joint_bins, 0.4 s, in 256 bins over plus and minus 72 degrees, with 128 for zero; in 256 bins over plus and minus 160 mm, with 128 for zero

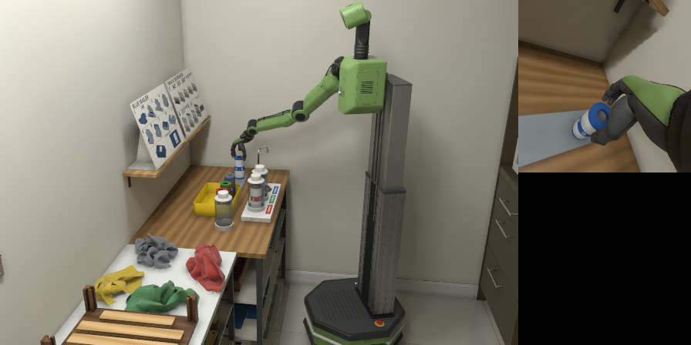R joints 29 29 38 -43 45, 549 -531 135, 0 0 -100, 58 -81 0, 69, tips 15 5 125, 23 90 126, 6 89 126, -10 41 66. Torso joints 939. Base. Camera 837 2260 1141, -13 -92 -37, -99 15 -1

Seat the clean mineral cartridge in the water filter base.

131 127 119 135 125 152 128 132 128 128 126 128 128 124 128 128 128 128 128 128 128 128
